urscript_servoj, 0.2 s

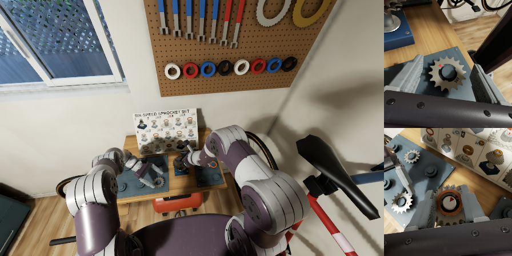R joints -12 12 71 80 135 34 16, 484 -10 137, 53 52 -67, 70 -71 1, 43. L joints 13 63 48 35 -144 -81 -156, 416 138 44, -42 -70 -58, -85 52 -1, 80. Torso joints 858. Base. Camera 23 -11 848, 69 -10 -71, -15 -99 0
servoj([-0.2033, 0.2093, 1.2327, 1.3933, 2.3551, 0.6010, 0.2771]) # right
rq_move(140) # right
servoj([0.2270, 1.0930, 0.8339, 0.6115, -2.5095, -1.4096, -2.7262]) # left
rq_move(39) # left
set_torso([0.858])
set_base([0.000, 0.000, 0.0000])

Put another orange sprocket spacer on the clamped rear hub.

servoj([-0.2063, 0.2247, 1.2402, 1.3777, 2.3664, 0.6054, 0.2671]) # right
rq_move(156) # right
servoj([0.2262, 1.0961, 0.8396, 0.6126, -2.5078, -1.4014, -2.7318]) # left
